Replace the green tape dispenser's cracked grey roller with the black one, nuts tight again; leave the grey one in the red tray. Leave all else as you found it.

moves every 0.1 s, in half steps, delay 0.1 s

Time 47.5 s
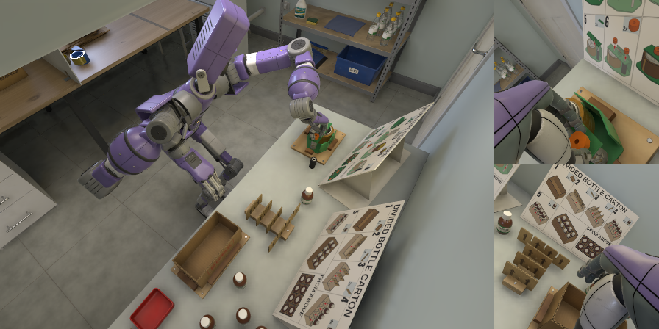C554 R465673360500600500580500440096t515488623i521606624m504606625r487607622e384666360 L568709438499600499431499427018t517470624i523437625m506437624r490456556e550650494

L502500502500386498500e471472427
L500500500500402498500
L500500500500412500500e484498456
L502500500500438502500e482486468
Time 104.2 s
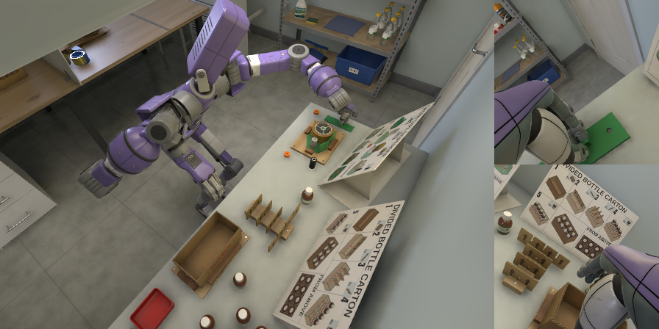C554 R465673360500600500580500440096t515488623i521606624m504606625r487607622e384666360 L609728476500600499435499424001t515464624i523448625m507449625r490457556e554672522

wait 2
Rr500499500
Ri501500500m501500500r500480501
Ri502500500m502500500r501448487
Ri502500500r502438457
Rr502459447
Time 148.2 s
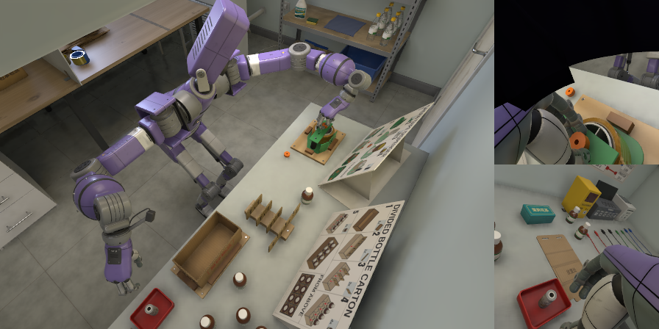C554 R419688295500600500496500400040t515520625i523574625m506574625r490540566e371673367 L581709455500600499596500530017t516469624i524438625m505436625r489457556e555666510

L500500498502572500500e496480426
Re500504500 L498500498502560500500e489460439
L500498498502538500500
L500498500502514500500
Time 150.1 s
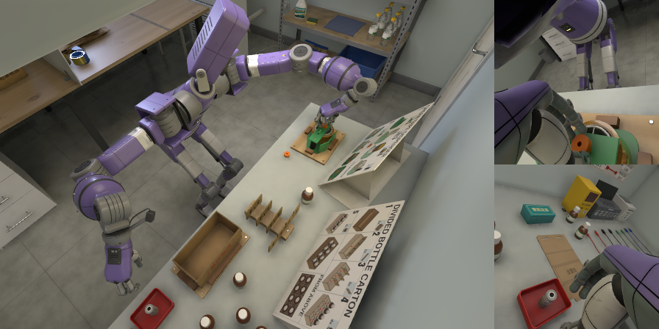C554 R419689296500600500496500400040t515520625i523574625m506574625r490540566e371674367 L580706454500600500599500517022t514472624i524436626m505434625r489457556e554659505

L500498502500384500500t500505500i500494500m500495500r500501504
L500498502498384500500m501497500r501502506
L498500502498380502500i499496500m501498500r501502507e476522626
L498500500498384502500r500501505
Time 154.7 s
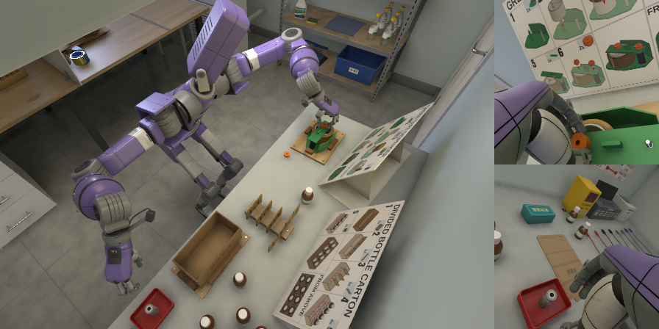C554 R419688296500600500496500400040t515520625i523574625m506574625r490540566e371673367 L580709454500600501410500543017t517470624i524438625m506437624r490458557e546663541

L502500502498600502500
L504500503498596502500e493510513
L504500503500596502500
L504500503500596502500e513500474
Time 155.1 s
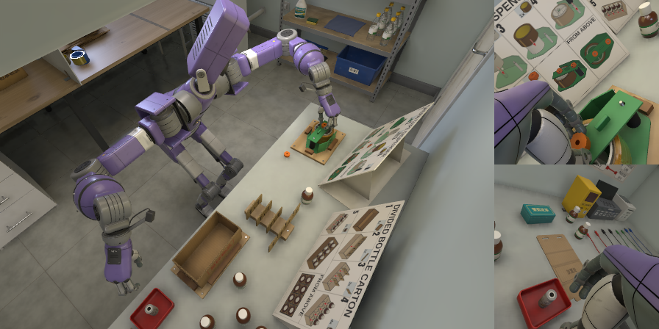C554 R419688296500600500496500400040t515520625i523574625m506574625r490540566e371673367 L580709454501600501462500593017t517470624i524438625m506437625r490458556e545666545

L504500501500598502500
L504500501500604502500
L504500501499614504500e537500413
L504500501502616502500t498475490r500499499
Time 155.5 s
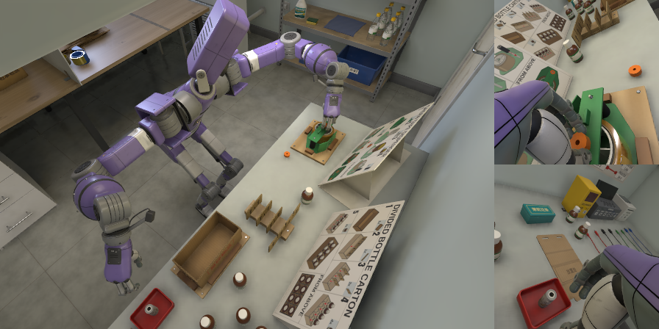C554 R419688296500600500496500400040t515520625i523574625m506574625r490540566e372674367 L580709455501600500534499594017t517470624i524438625m506437625r490458556e550666533

L502500500502620502500e529496379
L502502498502620502500
L502500498502602502500
L500500498502582500500e502496413
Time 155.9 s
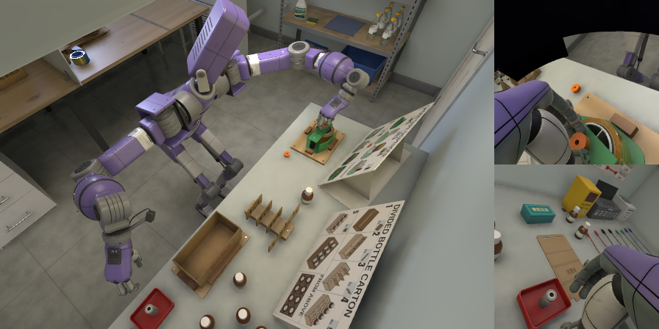C554 R419688296500600500496500400040t515520625i523574625m506574625r490540566e372674367 L580709455501600499593500536017t515470624i524438625m506436625r490457555e555666510

L500500498502570500500e495478428
Re500500502 L500500498502560500500e490460437
L500498498502538500500
hold
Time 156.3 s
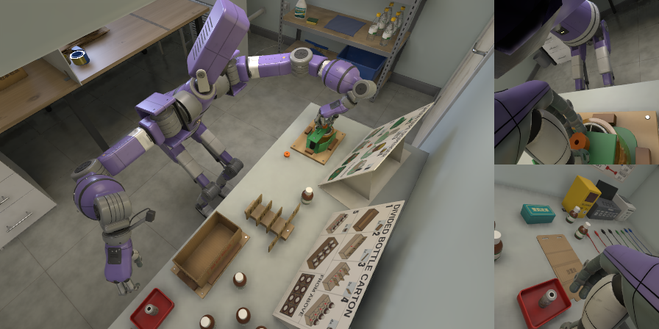C554 R419688296500600500496500400040t515520625i523574625m506574625r490540566e372674367 L580709455500600499599500489018t514470624i524438625m506436625r490457555e554661498

Lt500479493i498513496
Lt500482494i498511496m500511496
Lt500485495i499509497m500509497
L500500498500496500500t500495499i500503499m500503499
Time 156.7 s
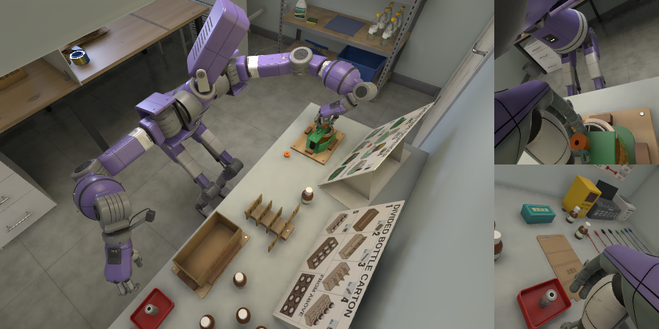C554 R419688296500600500496500400040t515520625i523574625m506574625r490540566e372674367 L580709455500600500599500487018t514470624i524438625m506436625r490457555e554661498

L500498500500488500500t500500499i500499500m500499500e499492504
L500490500500478500500t500501500i499498500m500499500
L502482500500462500500t500501500i499498500m500498500
L500486500500432500500t500502500i500498500m500498500
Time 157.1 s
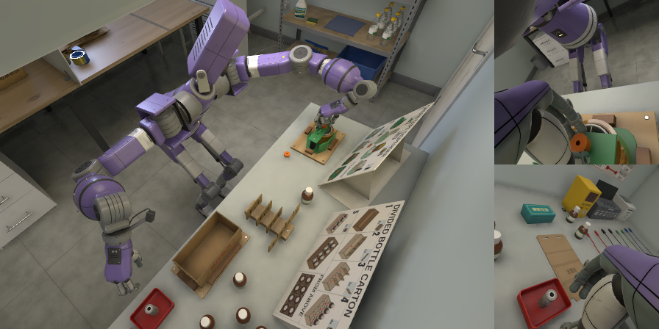C554 R419688296500600500496500400040t515520625i523574625m506574625r490540566e372674367 L580707454500600500600500503023t514472624i524435625m506433626r490457555e554660501

L500492502500402500500t500504500i500495500m500496500r500501502e498490597
L500496502500386500500t500504500r500501505e491498621
L500498502500380500500r500501505
L498500500498380500500m501499500r500501505
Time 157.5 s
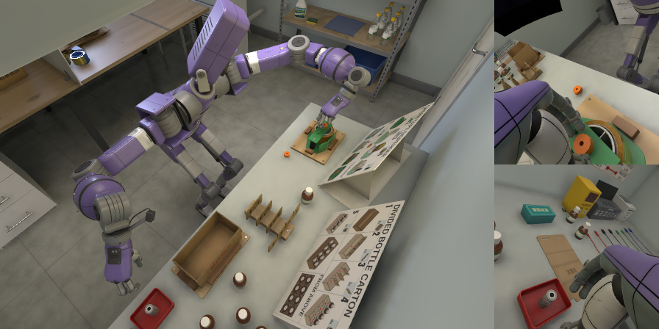C554 R419688296500600500496500400040t515520625i523574625m506574625r490540566e372674367 L581706455500600502570498571031t514476624i524430625m506430626r490458560e552659523

L498500500498384500500t501501501r500501505
L498498500496390499500r500501504
L498500500496394499500r500501503
L498500500498402500500r500501502e478516549
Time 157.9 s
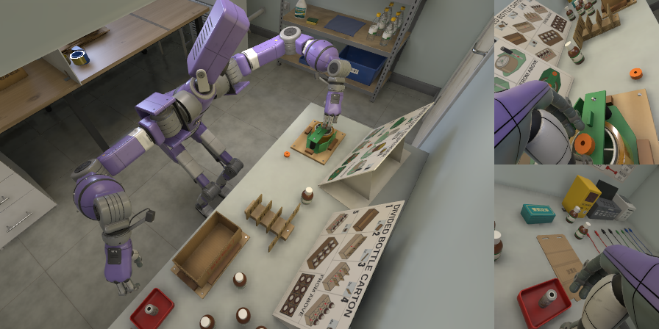C554 R419688296500600500496500400040t515520625i523574625m506574625r490540566e372674367 L580706455500600501497499600032t515477625i524430625m507429626r490459565e545660542

L498500498498404500500e488522530
L500500498498404500500e500530512
L500500500498402500500e507520493
L500502500500398500500
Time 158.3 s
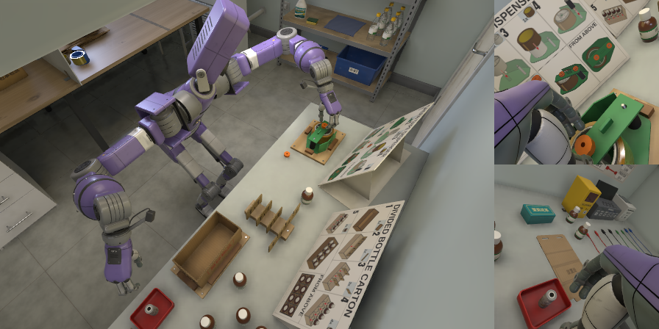C554 R419688296500600500496500400040t515520625i523574625m506574625r490540566e371673367 L580706455500600500433500574032t515477625i524430625m507429626r490460566e545665545

L500500498500394500500
L500498498500386500500
L500500498502382500500
L500502498502380500500e527464391
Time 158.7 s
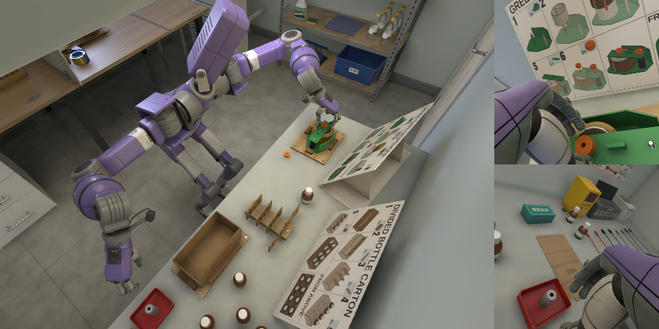C554 R419688296500600500496500400040t515520625i523574625m506574625r490540566e372674367 L580706454499600499400499504032t515477625i524430625m507429626r490460566e550662532

L500502498504380501500
L500500500504382501500e509462388
L500502500504382501500e496448393
L500498502504382501500e488450402
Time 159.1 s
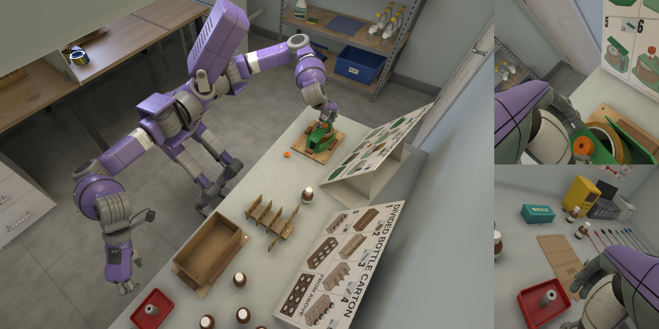C554 R419688296499600500496500400040t515520625i523574625m506574625r490540566e372674367 L581707454500600499432499427032t515477625i524430625m507429626r490460566e552653510

L500498502502382500500e486466412
L500500500502384500500e484478422
L500508500502416500500
L500516500500452500500
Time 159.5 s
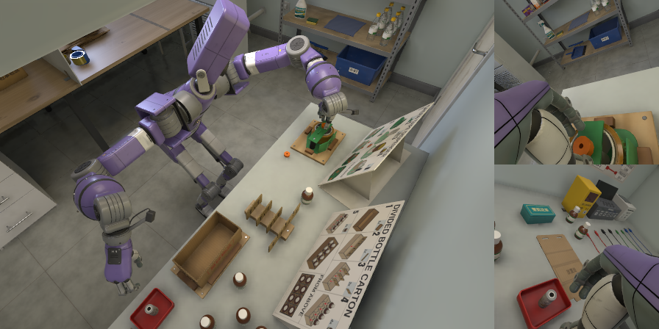C554 R419688295500600500496500400040t515520625i523574625m506574625r490540566e372674367 L581707454500600500502500400032t515477625i524430625m507429626r490460566e550649495

L500516500500478500500
hold
L500500500
hold
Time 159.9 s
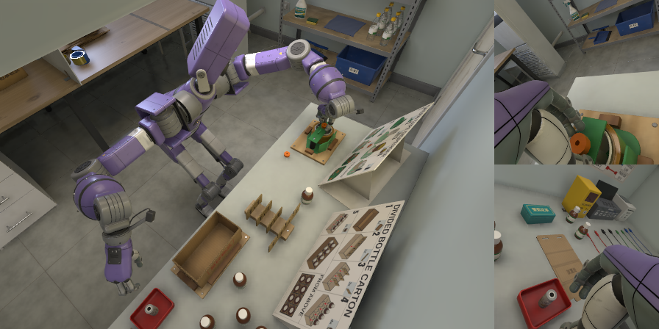C554 R419688296500600500496500400040t515520625i523574625m506574625r490540566e372674367 L580709454500600500511500401032t515477625i524430625m507429626r490460566e550651493

hold
hold
L500502500
hold
hold
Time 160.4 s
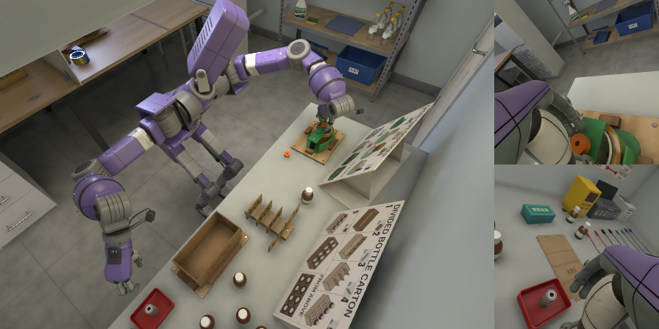C554 R419688296500600500496500400040t515520625i523574625m506574625r490540566e372674367 L581709454500600500511500401032t515477625i524430625m507429626r490460566e550651493

L502500500
hold
hold
L498500500500504500500t500494500i500505500m500506500
L498500500500508500500
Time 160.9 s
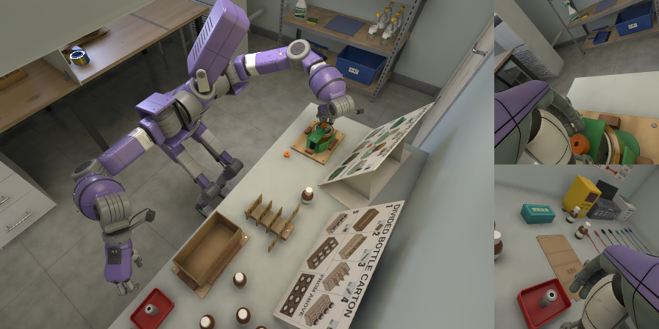C554 R419688296500600500496500400040t515520625i523574625m506574625r490540566e372674367 L581709454500600500511500401032t515477625i524430625m507429626r490460566e550651493

Lt500494500i500506500m500506500
L500500500500506500500t500497499i500501499m500501499
L500500500500516500500t500489497i499504499m499504498r500500498e497490504
L500500500500536500500t501482494i499507497m499508496r500500497
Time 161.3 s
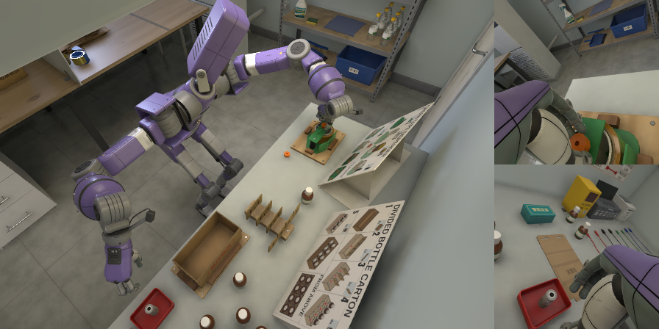C554 R419688296500600500496500400040t515520625i523574625m506574625r490540566e372674367 L581709454500600500505500400022t516472625i524436625m507435625r490460566e550650494

L500500500500570500500t501480493i499508497m499510496r500500497
L500500502500600500500t501481494i499509498m500511496r500500497e497476558
L500498502500616500500t500480493i499508498m500511496r500500497
L500500502500618500500t500477492i499509498m500512496r500500497e502504594
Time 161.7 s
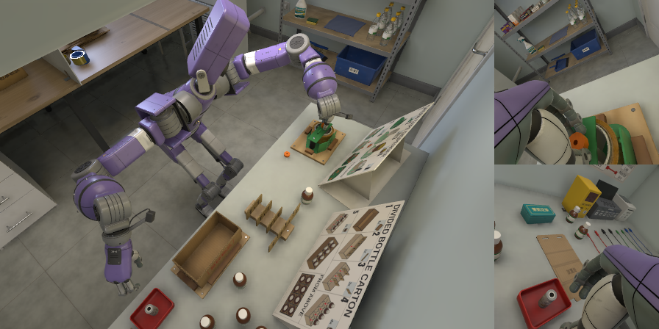C554 R419688295500600500496500400040t515520625i523574625m506574625r490540566e372674367 L581709454500600500452500412018t517470624i523438624m506436625r490460562e550646504

L500500502500622500500t500474490i498510497m500512495r500500497e508538609
L500500502498620500500r500499497e504560617
L500500502498620500500e495572621
L501500504498620500500t499474490r500499498
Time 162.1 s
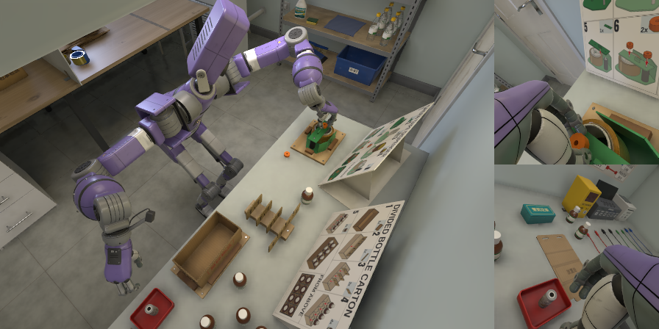C554 R419688295500600500496500400040t515520625i523574625m506574625r490540566e372674367 L580709454500600500402500480017t517470624i523439625m506436625r490459558e550656527

L501500504500618500500
L503500505500616500500
L503500505498608500500i499510496r500499499
L503500505498600502500e483520537
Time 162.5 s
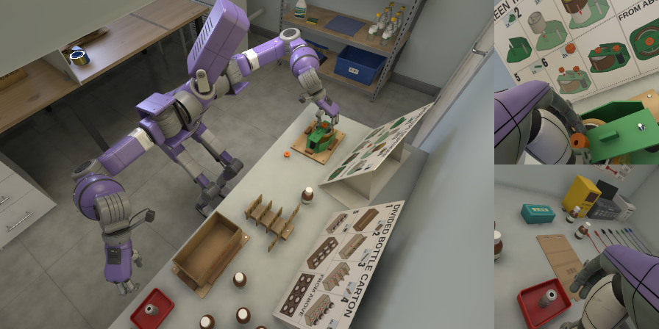C554 R419688296500600500496500400040t515520625i523574625m506574625r490540566e372674367 L580709454500600501421499561017t517469624i523438625m506436625r490458557e545665544

L504500503498594502500
L506500503498594502500
L506500503498596502500t498475490m500513494r500499500e513502476
L504500503500602502500
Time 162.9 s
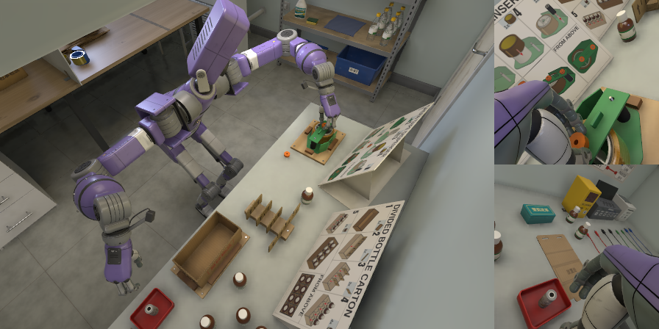C554 R419688296500600500496500400040t515520625i523574625m506574625r490540566e372674367 L580709454500600501478499598017t517469624i524438624m506435625r490457556e545666544

L504500501500604502500e528496436
L504500499500610502500
L504500499500618502500
L504500499500618502500e529500381
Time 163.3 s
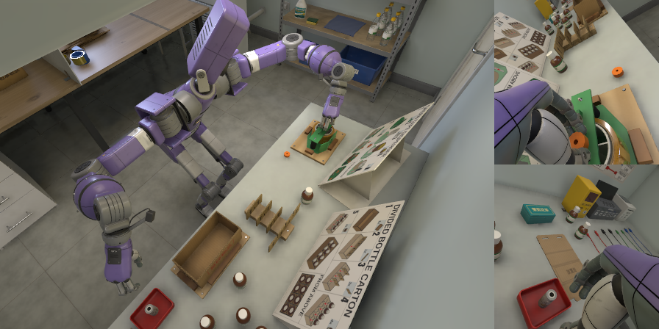C554 R419688296500600500496500400040t515520625i523574625m506574625r490540566e372674367 L580709455501600500553499585017t516469624i524438624m507435625r490457556e552667527

L502502498500618502500
L500500498502604500500
L501500496502586500500e501494407
L501500496502570500500e493478427
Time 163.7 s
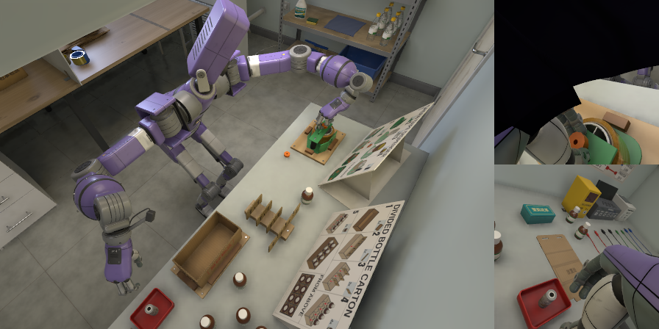C554 R419688296500600500496500400040t515520625i523574625m506574625r490540566e372674367 L581709455500600499598500522017t515469624i524438624m507435625r490457556e555666506

Re500500500 L498500498502560500500e489462439
L498498498502538500500
L500498498
hold
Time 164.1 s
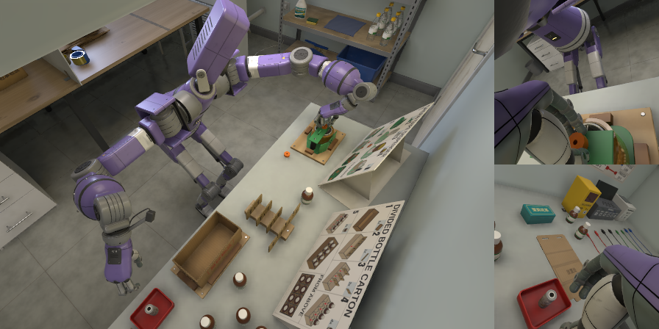C554 R419688295500600500496500400040t515520625i523574625m506574625r490540566e372674367 L580710454500600500599500487017t515469624i524438624m507435625r490457556e554661497

Lt500476491m499515494
hold
hold
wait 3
L500498498500496500500t501488496i499505498m500508497
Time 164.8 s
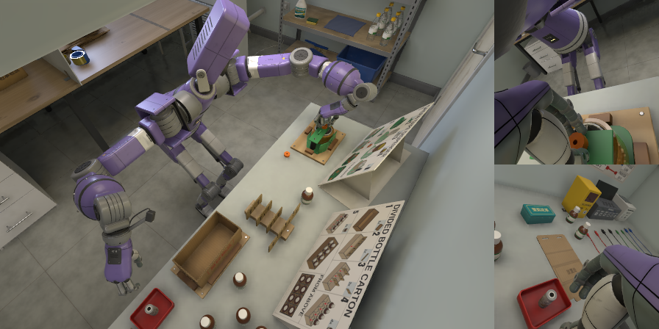C554 R419688296500600500496500400040t515520625i523574625m506574625r490540566e372674367 L581710455500600500599500487017t514469624i524438624m507434625r490457556e554661497

L500496498500490500500t500499500i500501500m500501500
Re500502500 L500488500500478500500t500501500i500499500m500499500e499488518
L500482500498462500500t500501500i500498500m500499500e500482531
L500482502500430498500t500501500i500498500m500498500
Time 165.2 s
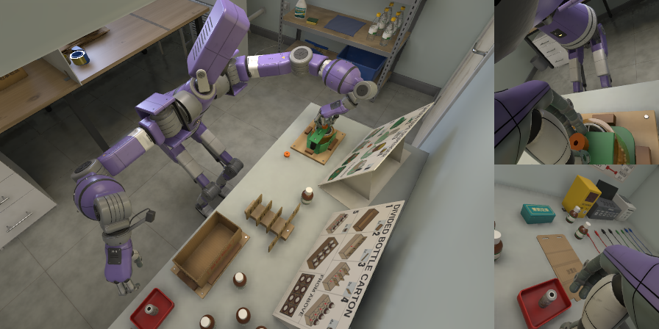C554 R419688296500600500496500400040t515520625i523574625m506574625r490540566e372674367 L581708454500600500600500502021t514471624i524436625m507432626r490457556e554660500

L500490500500400500500t500502500i500498500m500498500
L500496502500386500500t500506500i500495500m500497500r500502504
L500498502498384500500r500501505
L498498502498380500500i499496501r500501505
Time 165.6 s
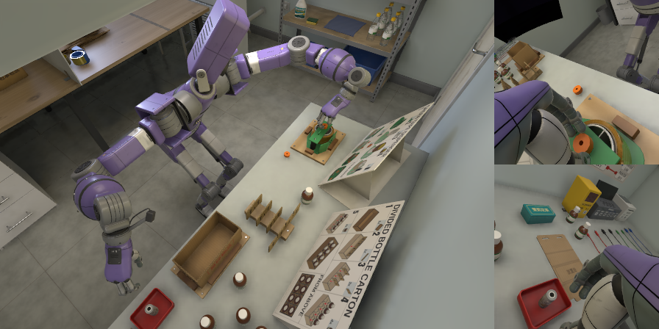C554 R419688296500600500496500400040t515520625i523574625m506574625r490540566e372674367 L581706454501600501570499572029t514475624i524432624m507430625r490458559e552659523

L498500500498384502500r500501505
L498500500498386500500r500501504
L498500500498392500500t501501501r500501504
L498500500496398499500e475514554
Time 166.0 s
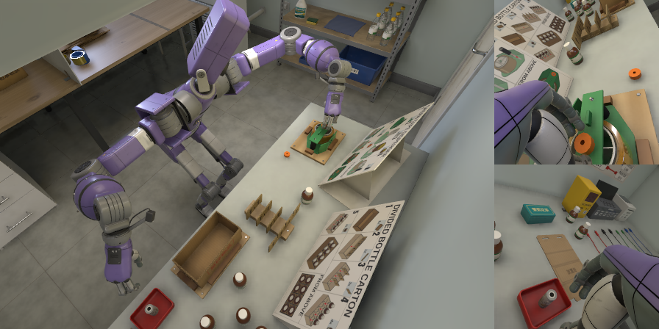C554 R419688296500600500496500400040t515520625i523574625m506574625r490540566e372674367 L580706454500600502496498600032t514477624i523430626m507429625r490459565e545660542

L498500498498404500500e488524532
L500500498498404500500e500532512
L500500498500400498500e510524492
L502500500500398498500i500499500
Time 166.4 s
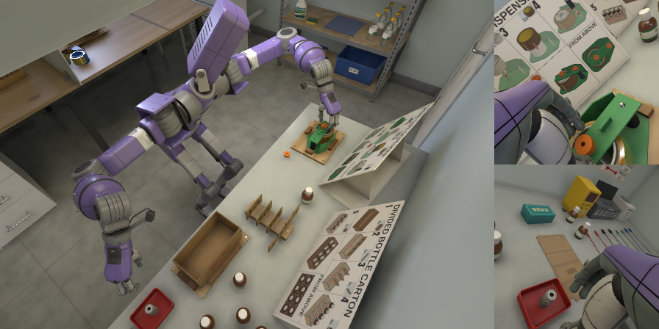C554 R419688296500600500496500400040t515520625i523574625m506574625r490540566e372674367 L580706454499600500433499574033t515477625i523430626m507429625r490459566e545665545

L500498498500392500500
L500500498500384500500
L500502498500382500500e530468406
L502500498502380498500e525458391
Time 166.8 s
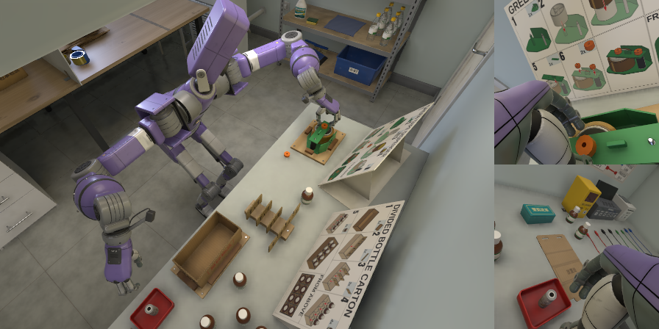C554 R419688296500600500496500400040t515520625i523574625m506574625r490540566e372674367 L580706454499600499400499504033t515478625i523429626m507429625r490459566e550662531

Re500498502 L502498500504382501500
L500500500504380501500e510462386
L498502500504382501500e497454396
L500502502504380501500e489454396
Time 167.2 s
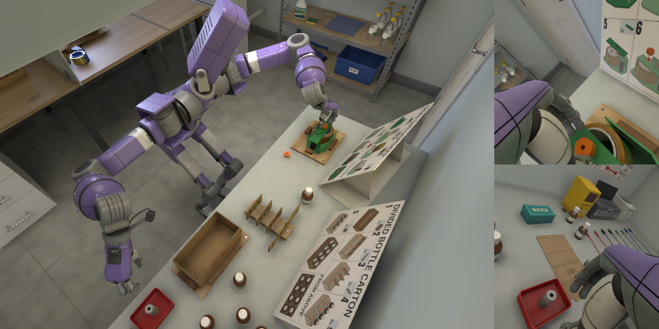C554 R419688296499600500496500400040t515520625i523574625m506574625r490540566e372674367 L580707454500600499431499428033t515478625i523429626m507429625r490459566e552653510

L500498500502380500500e485464410
L500500500502386500500e486482422
L500508500502414500500e492498446
L500518500500448500500e498506469
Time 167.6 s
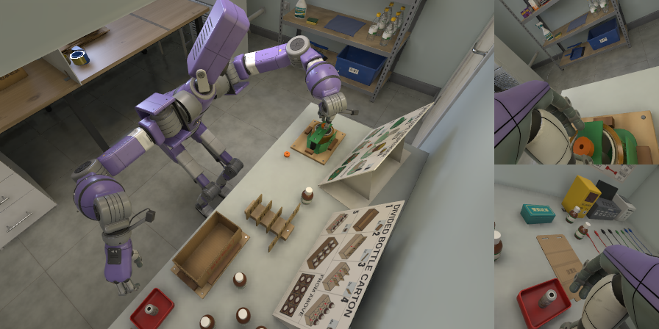C554 R419688296500600500496500400040t515520625i523574625m506574625r490540566e372674367 L581707454500600500501500400033t515477625i523429626m507429625r490459566e550649494

L500518500500478500500e502512488
Le500504498
hold
hold
